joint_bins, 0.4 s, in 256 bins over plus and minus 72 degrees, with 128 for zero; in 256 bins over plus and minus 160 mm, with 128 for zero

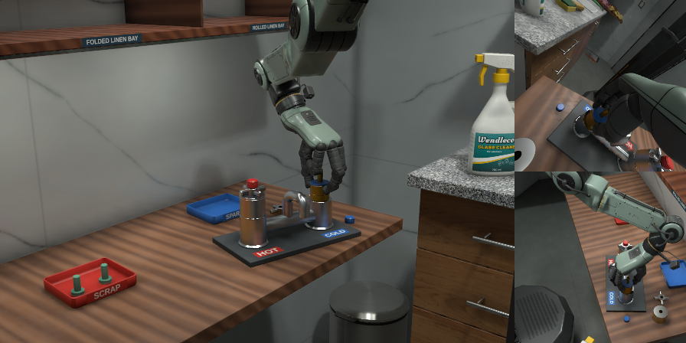R joints 47 46 29 -18 -109 151, 393 -449 109, -1 0 -100, -95 33 0, 29, tips 13 31 148, 34 76 149, 10 82 150, -13 52 68. Torso joints 797. Camera -122 720 517, 48 -83 -29, -87 -49 -1

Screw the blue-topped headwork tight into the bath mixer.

128 128 127 128 128 128 25 111 88 147 133 147 136 129 148 137 128 128 128 128
